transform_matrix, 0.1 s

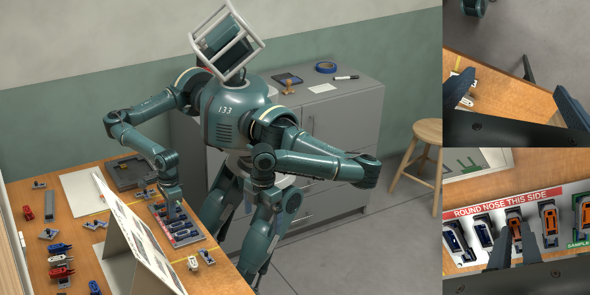R 350 46 845, 1 0 -100, -21 -98 0, 14. L 255 390 977, 0 0 -100, 0 100 0, 110. Base. Camera 1107 1306 1942, -53 -68 -50, -78 62 -2
right matrix: 0.978 -0.207 0.010 0.350 -0.207 -0.978 -0.001 0.046 0.010 -0.001 -1.000 0.845; gripper: 0.014
left matrix: -1.000 0.000 0.000 0.255 0.000 1.000 0.000 0.390 0.000 0.000 -1.000 0.977; gripper: 0.110
base: 0.000 0.000 0.000

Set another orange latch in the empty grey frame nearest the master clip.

right gripper: 0.020
